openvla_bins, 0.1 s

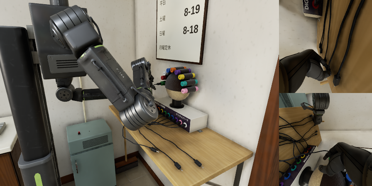R 76 -31 872, 66 62 43, -34 -27 90, 10, tips 13 24 104, 13 56 105, 5 36 60, -8 33 53, -18 33 47. L -111 88 1170, -27 53 81, -91 14 -40, 1, tips 13 -29 104, 13 -50 105, 6 -37 59, -8 -34 52, -18 -33 47. Base. Camera 444, -2 -96 -29

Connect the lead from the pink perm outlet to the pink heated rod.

129 138 112 128 135 130 30 128 128 128 128 128 128 128 128 128 128 128 128 128 128 128 129 117 123 128 137 131 0 128 128 128 128 128 128 128 128 128 128 128 128 128 128 128 128 128 128
